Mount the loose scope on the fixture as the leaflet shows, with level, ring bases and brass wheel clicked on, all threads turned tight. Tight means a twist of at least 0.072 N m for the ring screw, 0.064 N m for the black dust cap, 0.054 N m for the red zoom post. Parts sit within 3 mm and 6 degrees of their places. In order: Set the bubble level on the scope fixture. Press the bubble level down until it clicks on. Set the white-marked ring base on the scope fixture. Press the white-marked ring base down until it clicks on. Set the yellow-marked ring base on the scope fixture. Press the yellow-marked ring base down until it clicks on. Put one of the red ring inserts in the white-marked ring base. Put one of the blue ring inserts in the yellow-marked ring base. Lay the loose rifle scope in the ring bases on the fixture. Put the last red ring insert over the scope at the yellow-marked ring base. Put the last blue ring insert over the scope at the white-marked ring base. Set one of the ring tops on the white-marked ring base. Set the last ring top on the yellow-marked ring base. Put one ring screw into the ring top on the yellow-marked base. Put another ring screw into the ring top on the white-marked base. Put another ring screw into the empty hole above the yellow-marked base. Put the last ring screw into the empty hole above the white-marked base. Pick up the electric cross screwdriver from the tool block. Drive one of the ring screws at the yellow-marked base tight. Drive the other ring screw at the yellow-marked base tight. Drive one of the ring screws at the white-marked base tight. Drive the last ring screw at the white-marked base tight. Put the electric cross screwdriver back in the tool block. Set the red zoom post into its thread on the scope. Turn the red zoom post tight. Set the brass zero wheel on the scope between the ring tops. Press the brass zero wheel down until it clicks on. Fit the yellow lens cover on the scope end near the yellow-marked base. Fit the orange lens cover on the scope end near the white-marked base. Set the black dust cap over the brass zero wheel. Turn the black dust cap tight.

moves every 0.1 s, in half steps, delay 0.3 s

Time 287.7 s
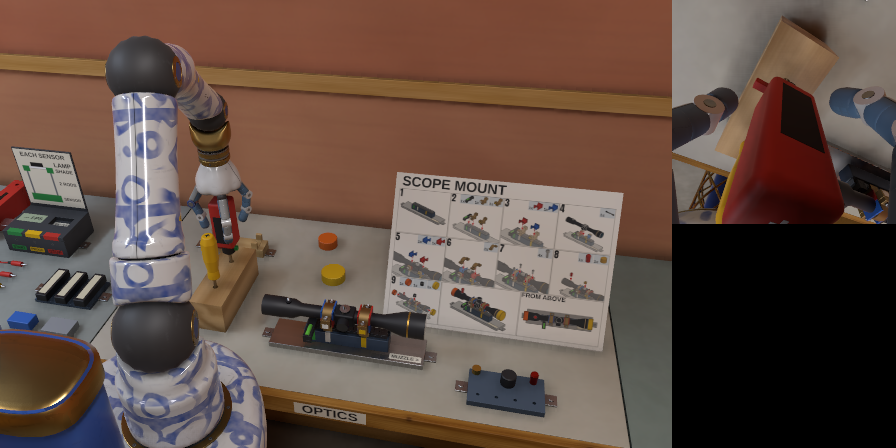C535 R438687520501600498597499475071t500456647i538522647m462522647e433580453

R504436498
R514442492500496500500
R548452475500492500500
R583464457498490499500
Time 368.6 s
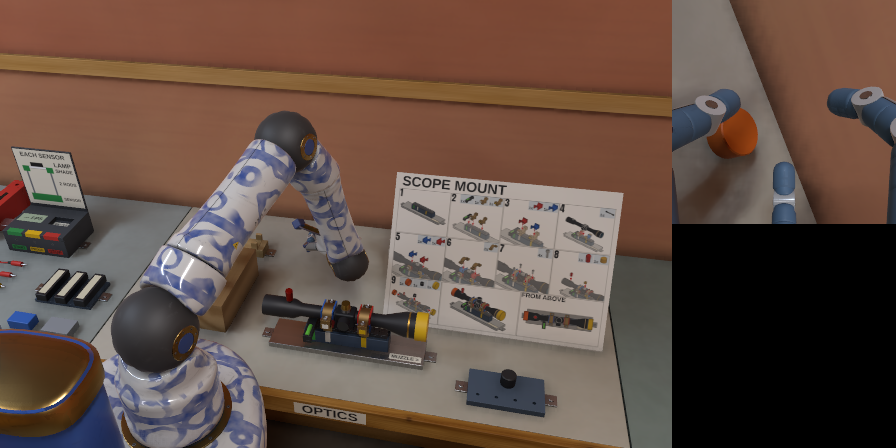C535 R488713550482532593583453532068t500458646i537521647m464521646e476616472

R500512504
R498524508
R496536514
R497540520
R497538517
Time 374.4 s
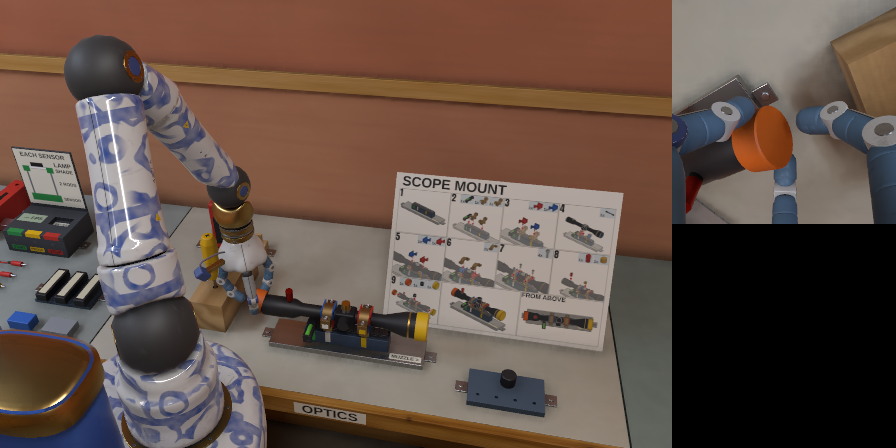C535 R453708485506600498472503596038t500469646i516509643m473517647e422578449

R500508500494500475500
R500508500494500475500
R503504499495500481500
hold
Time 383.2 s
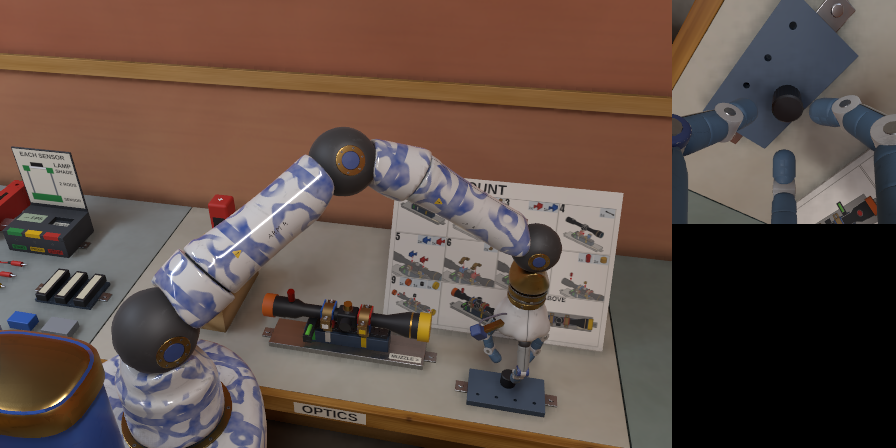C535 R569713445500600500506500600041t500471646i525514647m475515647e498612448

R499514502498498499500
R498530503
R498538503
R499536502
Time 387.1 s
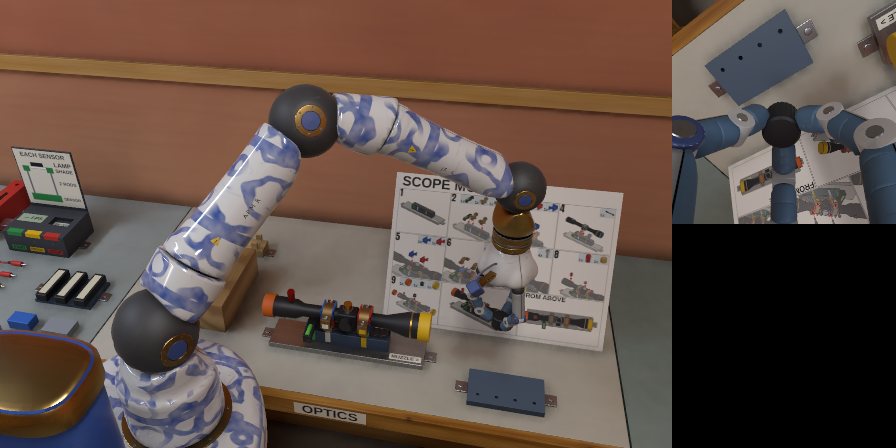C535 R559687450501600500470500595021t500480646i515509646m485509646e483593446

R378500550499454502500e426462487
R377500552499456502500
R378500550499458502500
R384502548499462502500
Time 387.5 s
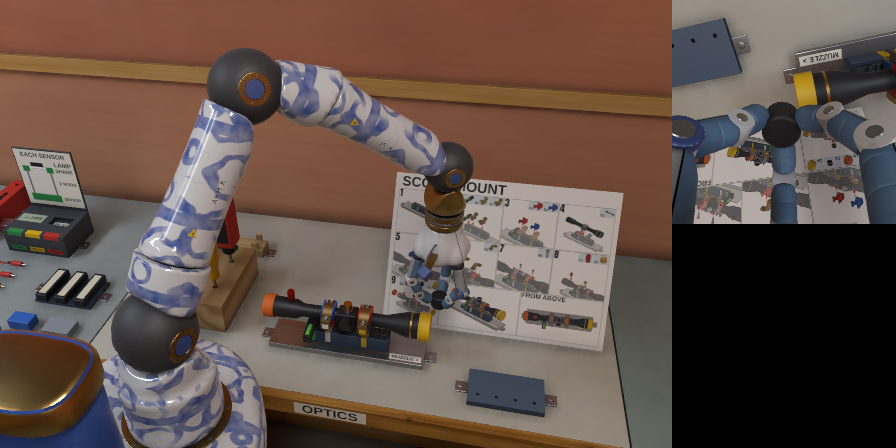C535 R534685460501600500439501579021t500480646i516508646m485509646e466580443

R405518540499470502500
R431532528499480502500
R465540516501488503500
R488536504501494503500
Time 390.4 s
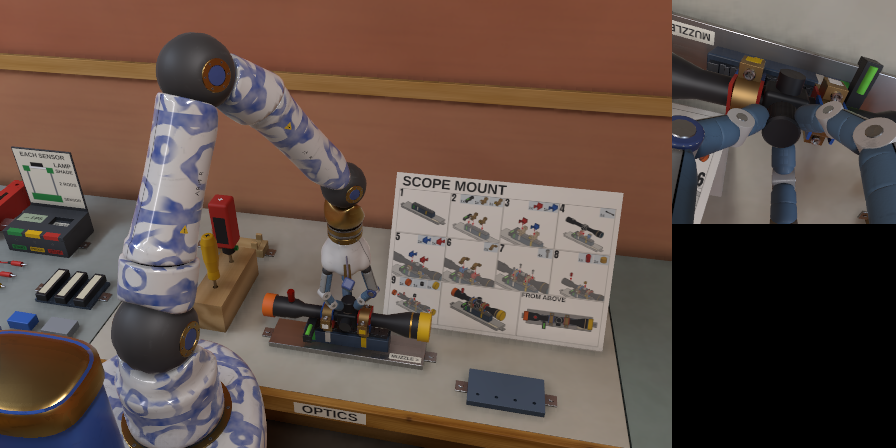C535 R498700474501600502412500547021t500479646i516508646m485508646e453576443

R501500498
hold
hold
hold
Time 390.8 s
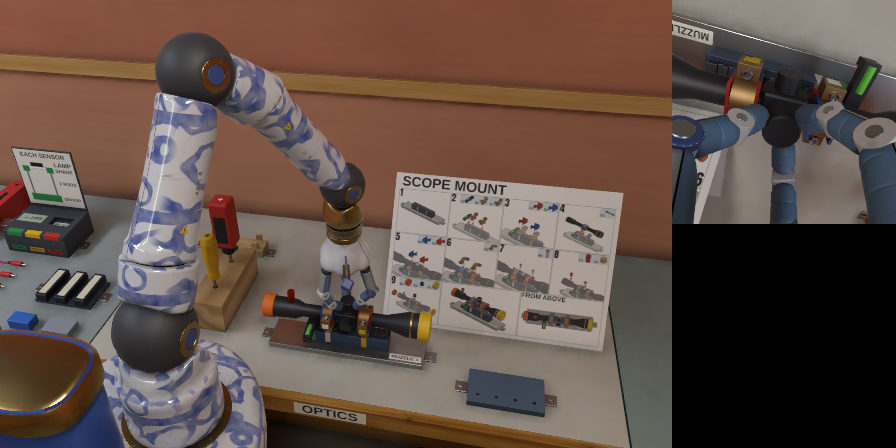C535 R498700474501600502412500547021t500479646i516508646m485508646e453576443

R502500501
hold
R500500500
hold
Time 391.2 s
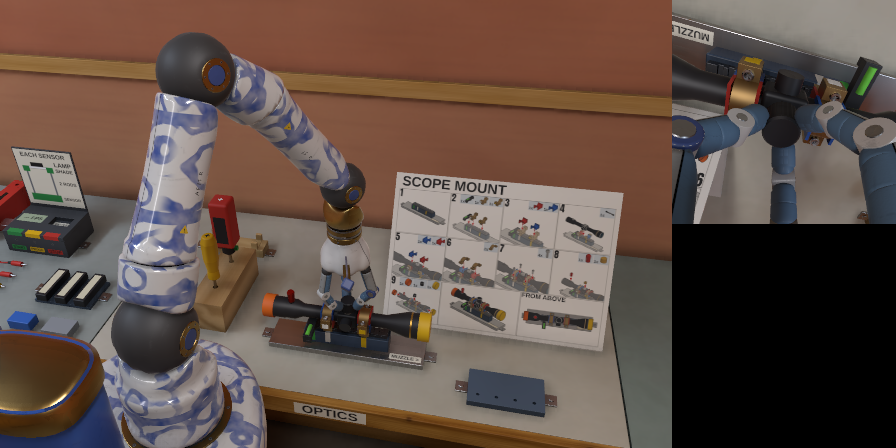C535 R498700474501600502412500547021t500479646i516508646m485508646e453576443

hold
R500502500
R500504500500508500500
R500504500499548502500
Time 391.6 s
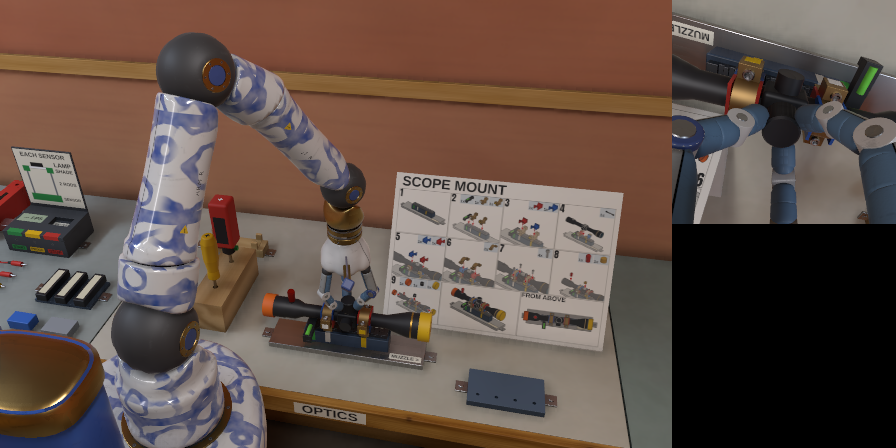C535 R498700474501600502412500547021t500479646i516508646m485508646e453576443

R499502502501594503500e478508524
R501502503501616503500
R499502502501620503500
R499502502501622503500
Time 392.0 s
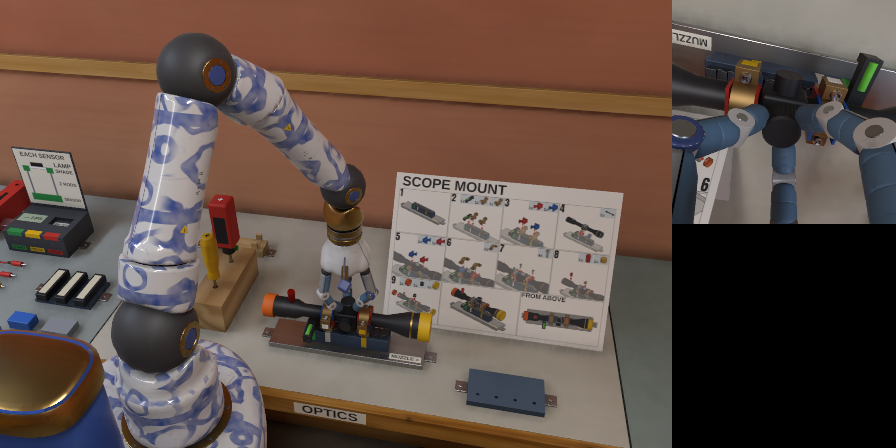C535 R498700474501600502415500552021t500480646i516508646m485509646e453576444

R499502502501620503500e470514533
R499502502501620503500
R499502502501622503500
R502502501501622503500
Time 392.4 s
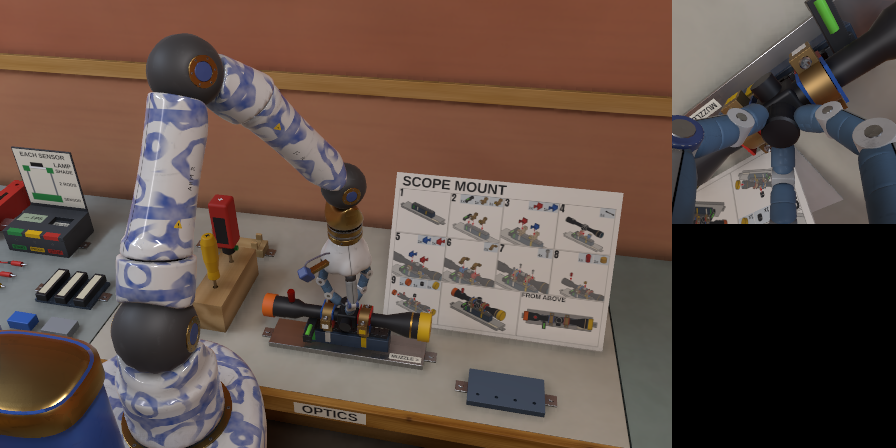C535 R498700474501600502493499600021t500479646i515508646m485508646e448578450

R499502502501620503500e469528540
R499502502498620503500
R499502502498622503500
R500502500499622502500
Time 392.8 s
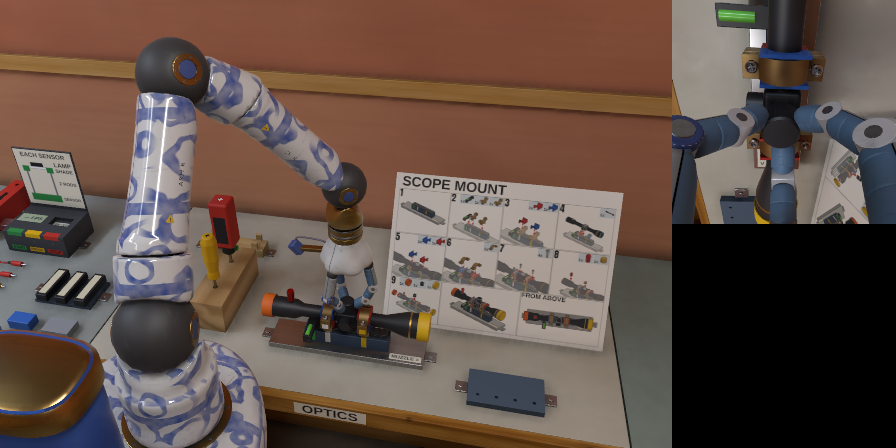C535 R499700474501600501573498569021t500479646i515508646m484508646e442582456

R498502499499620502500e468536537
R497504501499622502500
R497504501500622500500
R496504500500620500500e470542533
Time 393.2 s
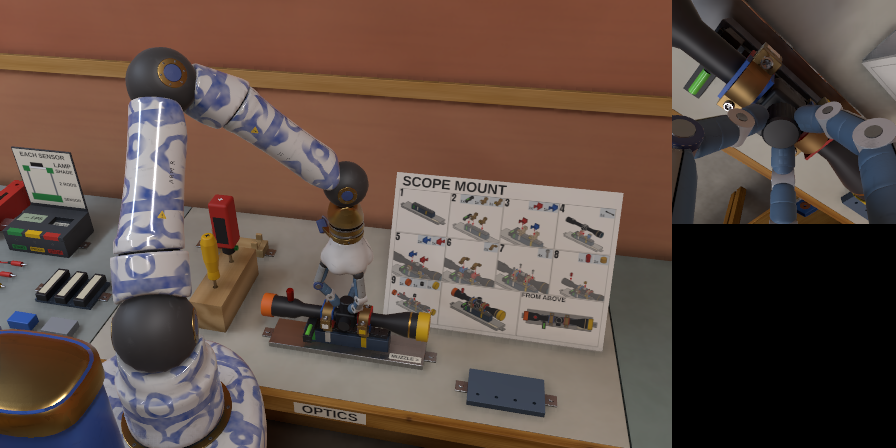C535 R499700474500600500599500487021t500479646i515508646m484508646e435588464

R496504500499622502500
R497504501499620502500
R497504501499620502500e479542527
R497504501500620500500
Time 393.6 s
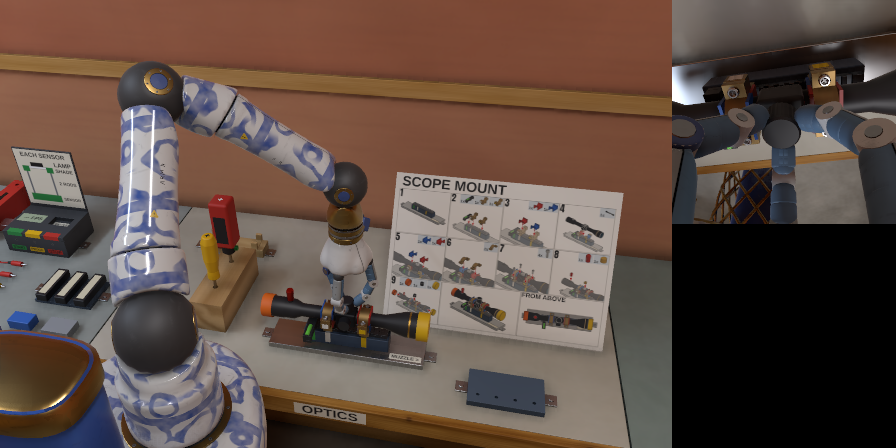C535 R498700474500600500553500415021t500480646i515508646m485508646e428596471

R497504501500622500500e481544524
R498504499500622500500
R497504501499620502500e486542522
R497504501499620502500
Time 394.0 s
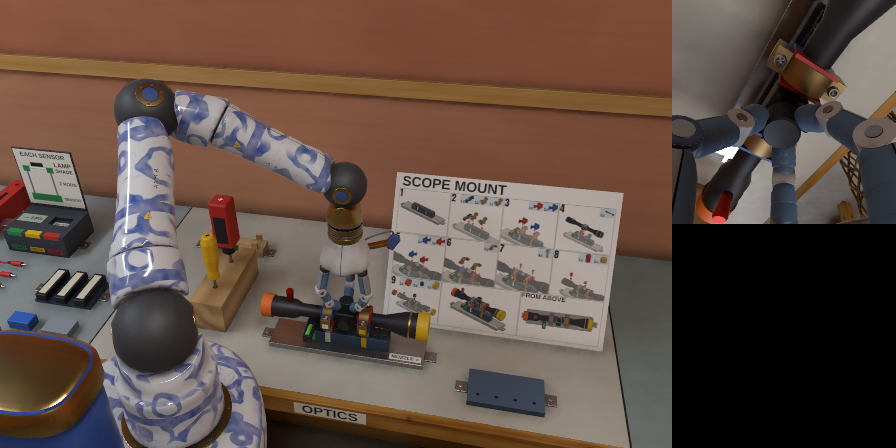C535 R498700474500600500468500405021t500480646i516508646m485509646e424604477

R497504501500610500500
R498504499500570500500e494524510
hold
hold
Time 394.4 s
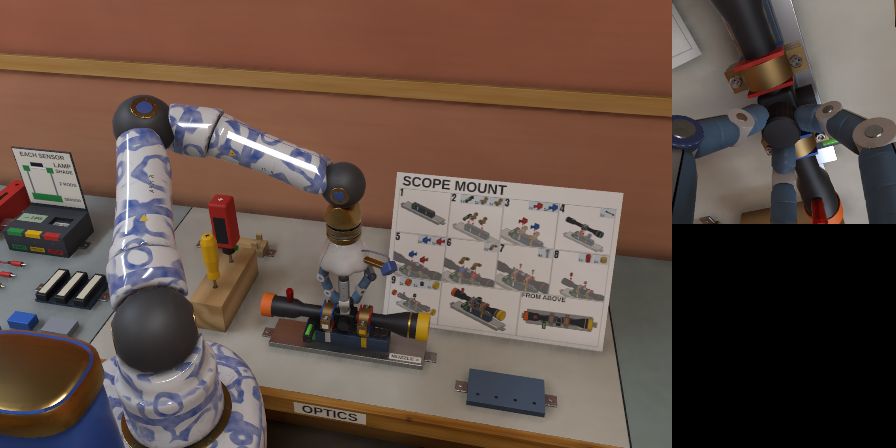C535 R498700474500600500406500465021t500479646i516508646m485508646e420613481

R500504500500500500500
hold
hold
R500500500500500500500
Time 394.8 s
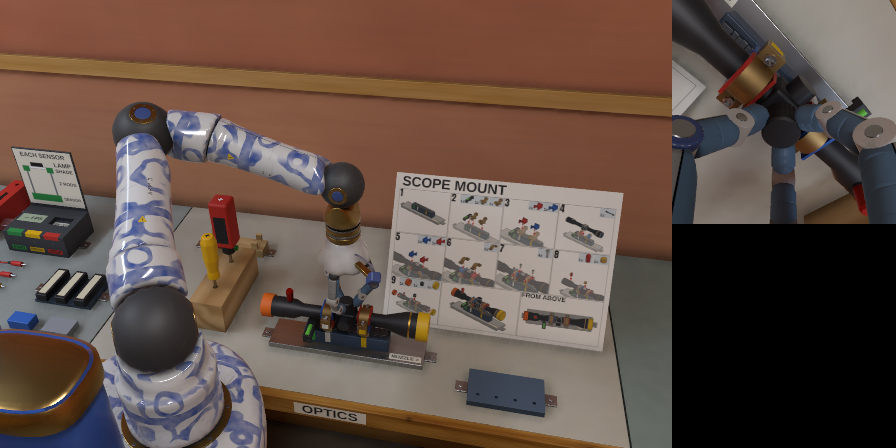C535 R498700474501600500400501496021t500479646i516508646m485508646e419616482

hold
hold
hold
R500502500t500509496i490494495m510494494
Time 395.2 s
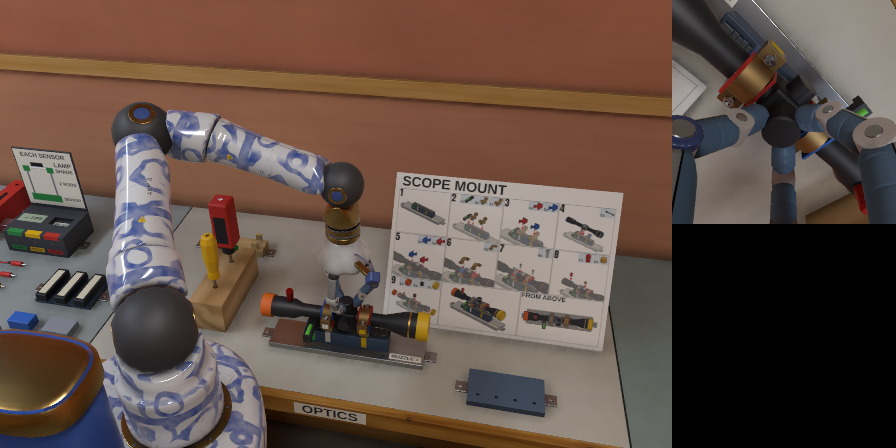C535 R498700474501600500400501496021t500479646i516508646m485508646e419616482

R499504497499496502500t500504499i496498498m504497498
R499504497499484502500t500499500i501500500m499500500
R500504500499468502500t500499500i501500500m499501500
R500504500500444500500t500498500i502500500m499501500
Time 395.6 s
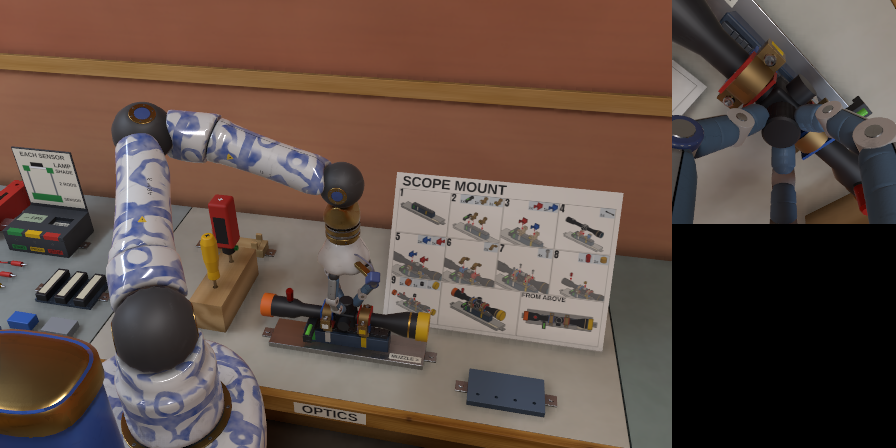C535 R498700474501600500400501496021t500479646i516508646m485508646e419616482

R500502500500424500500t500498500i502501500m499501500e505480491
R500498500500404500500t500497500i503502500m497502500
R501498503500388500500e512466484
R502498501503380499500i503502500m497502500
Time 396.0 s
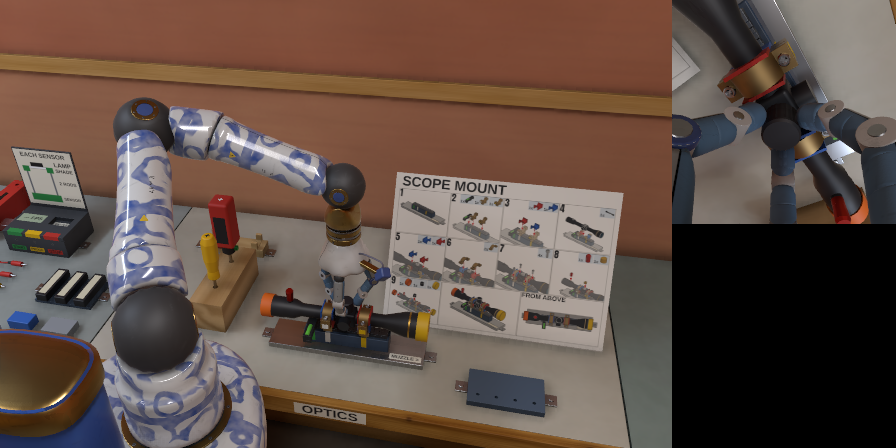C535 R498701474500600500406500466025t500477646i517509646m482509646e420613481

R502498501503380499500t500501500i503502500m497502500e515462479
R503498499501378498500t500501500
R502498501500378500500
R500498500500380500500t500499500i501501500m499501500e520460475
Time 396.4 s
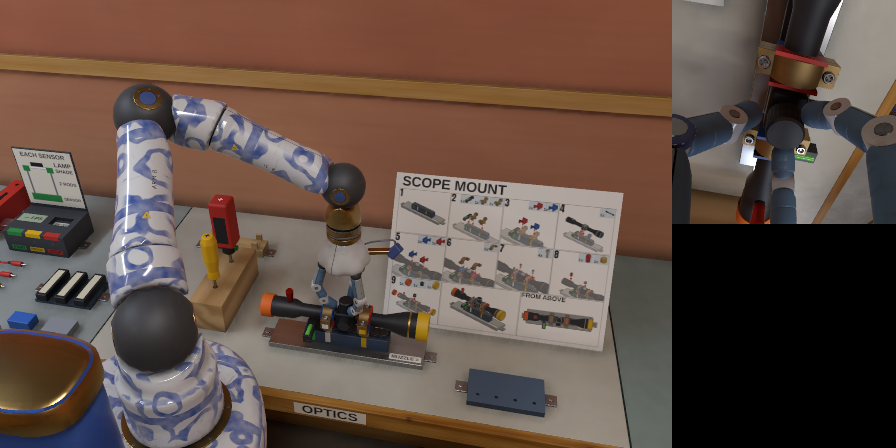C535 R498701474500600500450500413031t500474646i520511646m480511646e423606478

R500498500501380498500
R500500500501380498500
R500500500500380500500e526464469
R500498500500380500500
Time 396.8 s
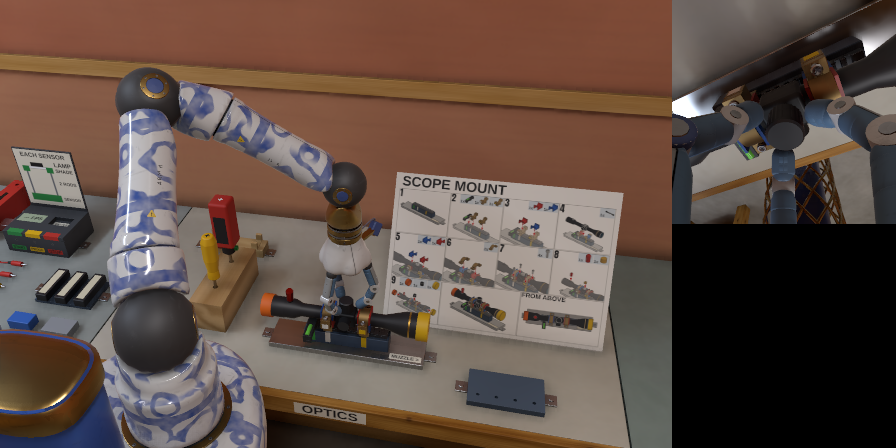C535 R498701474500600500546500411035t500475646i522512646m478512646e427598473

R500498500500378500500
R500498500500380500500e529468468
R502498501500380500500
R500500500500380500500
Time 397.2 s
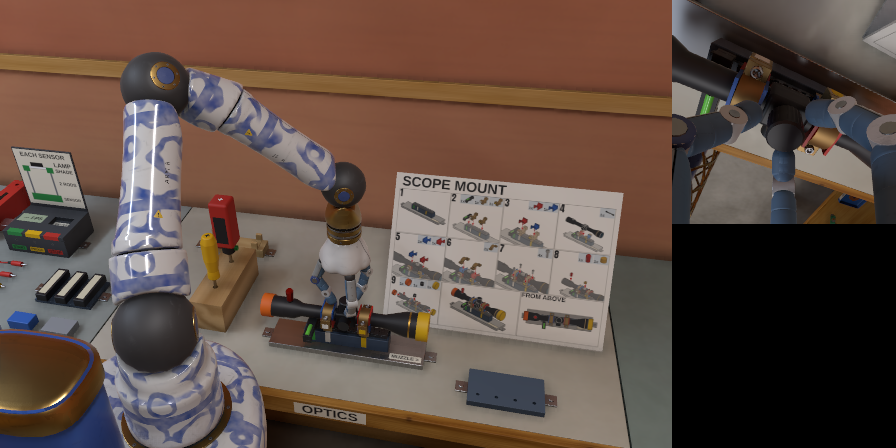C535 R498701474500600500598500480035t500474646i523513646m478513646e433590466

R501500498501380498500e530476467
R501498498501378498500
R500498500500380500500
R500498500500380500500
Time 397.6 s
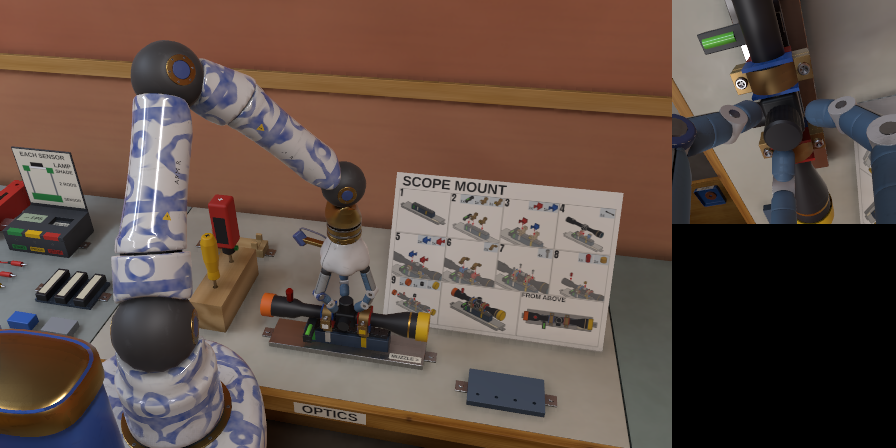C535 R498701474500600499584500554035t500474646i523513646m478513646e439583459

R502500501500378500500e525488475
R501500498498380499500
R500500500498380499500
R500498500500380500500
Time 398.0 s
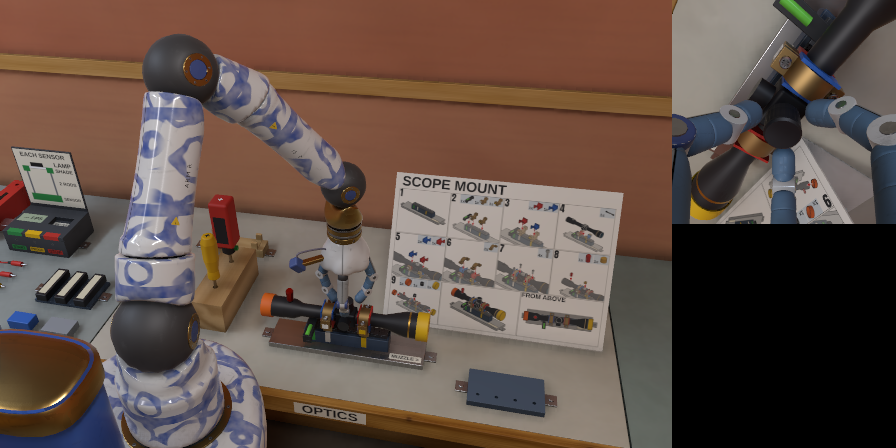C535 R498701474500600500511500599035t500474646i523513646m478513646e446579452

R500498500500382500500
R500500500500390500500
R500500500500406500500e515496488
R501500498500444500500
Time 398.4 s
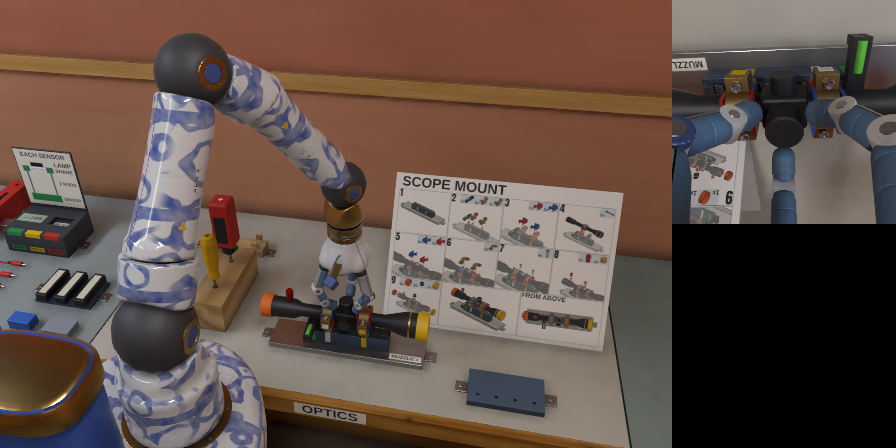C535 R498701474500600500423500564035t500474646i523513646m478513646e451577447

R500500500500480500500
hold
hold
Rt500501500i498499500m502499500
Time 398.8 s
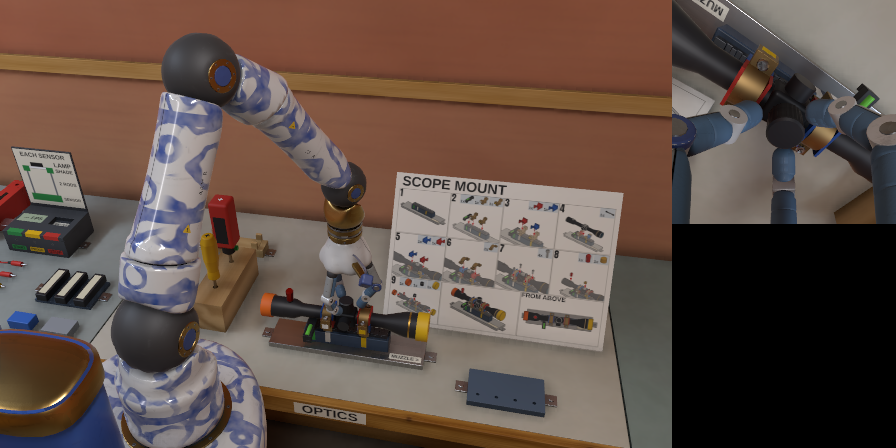C535 R498701474500600499401500513035t500474646i523513646m478513646e454576444

Rt500504500i496498500m504498500
Rm504498500
Rt500504501i496498500m504498500
Rt500504501i496498500m504498500
Rt500504500i496498500m504498500
Rt500505500i500501500m501500500
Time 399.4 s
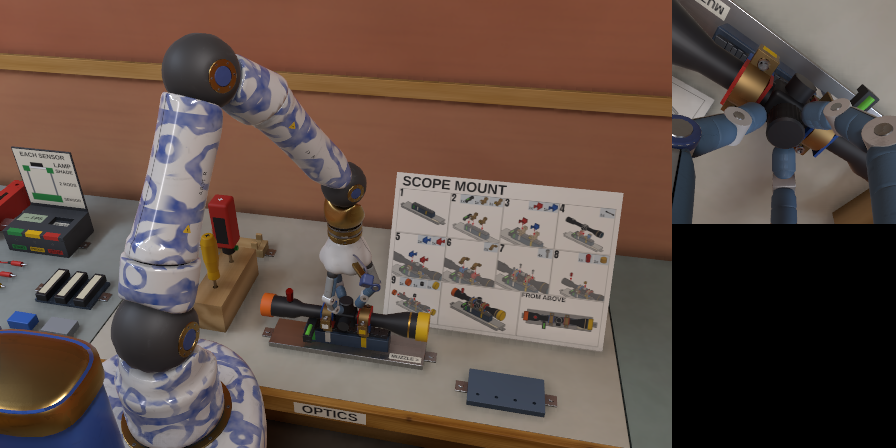C535 R498701474500600500401500513028t500478646i519511646m481511646e455576444

Rt500503498i496498498m503498498
Rt500506497i491495496m509495496
Rt500510495i486491493m514492493
Ri485491493m514492493
Ri486492493
Rt500510495i486493493
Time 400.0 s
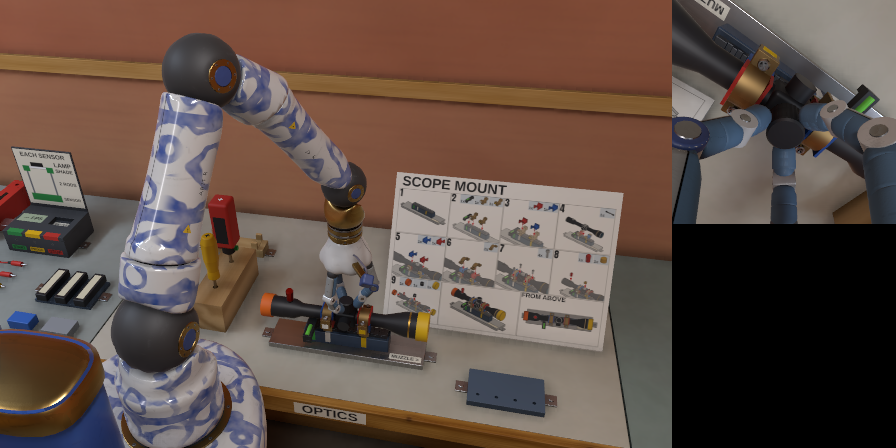C535 R498701474500600500401500513023t500481646i518510647m483510646e455576444

R500498500
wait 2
R498498499500548500500
R498498499500598500500
R498500499500620500500
R500500500500622500500e474508524
R500498500500620500500
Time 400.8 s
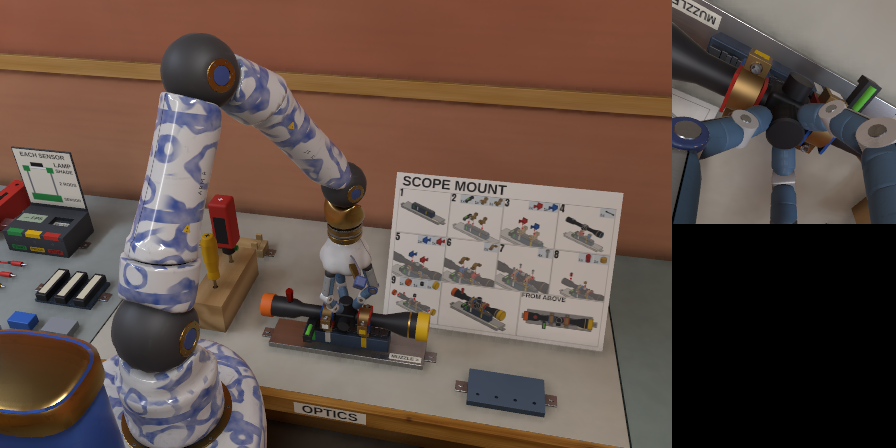C535 R498701474500600500407500536021t500482646i517509646m484509646e454576444

R500498500500620500500
R498500499502620501500e472512527
R498500499502622501500
R499500502500620500500
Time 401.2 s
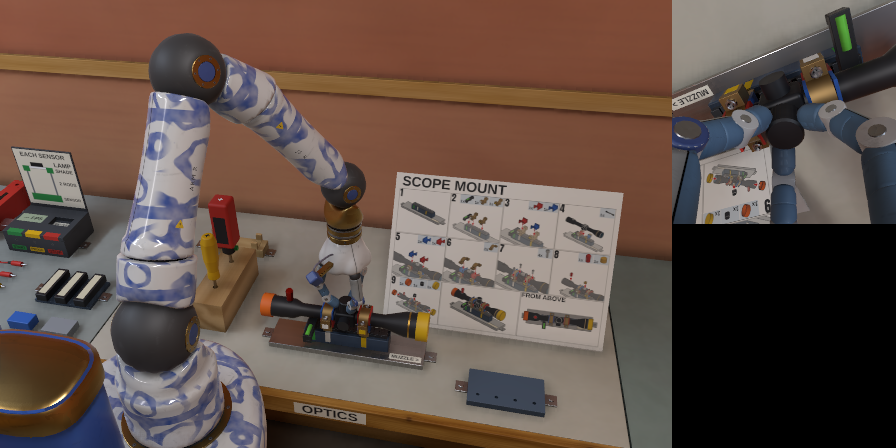C535 R498701474500600499468501595021t500482646i517509646m484509646e449578449

R500500500499620502500t500509496i486493493m514493493
R499500502499620502500e467522534
R499500502500620500500
R499500502500620500500e465528537
